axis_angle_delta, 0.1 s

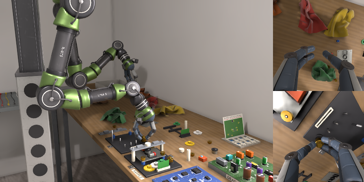R 352 -216 842, 0 13 -99, -82 56 7, 13, tips 0 -14 145, 12 16 147, -12 15 146. L 468 289 1005, 27 5 -96, 29 -96 3, 20, tips 0 20 146, 12 -18 147, -12 -18 147. Base. Camera -59 -1327 1330, 31 92 -22, 95 -32 -2

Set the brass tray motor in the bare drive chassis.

right position: -0.2 -0.1 -0.1; rotation: -0.42 -0.91 -0.03 0.1; gripper: 0.0; thumb: 0.0 2.0 -0.9; index: 0.0 -1.8 -0.7; middle: 0.0 -1.6 -0.6
left position: 0.0 0.0 0.0; rotation: -0.96 -0.28 0.00 0.1; gripper: 2.0; thumb: 0.0 0.0 0.0; index: 0.0 0.0 0.0; middle: 0.0 0.0 0.0
